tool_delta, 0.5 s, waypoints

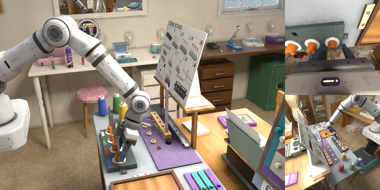R -108 615 888, -39 91 -10, 25 0 -97, 65. Camera 671, -1 39 92, 100 3 0

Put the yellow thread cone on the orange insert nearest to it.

R494498479500500500501
